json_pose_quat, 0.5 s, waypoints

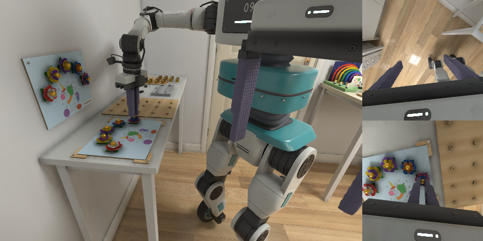R 392 -302 53, 5 -7 -100, -85 -53 0, 13. L 385 275 217, 0 0 -100, 0 -100 0, 128. Base. Camera 586 353 352, -49 -75 -45, -84 54 2
{"right": {"position": [0.392, -0.302, 0.053], "rotation": [0.020, 0.875, -0.482, 0.038], "gripper": 0.013}, "left": {"position": [0.385, 0.275, 0.217], "rotation": [0.000, -1.000, -0.001, 0.000], "gripper": 0.128}, "base": [0.000, 0.000, 0.000]}

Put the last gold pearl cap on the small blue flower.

{"right": {"position": [0.393, -0.302, 0.045], "gripper": 0.028}}
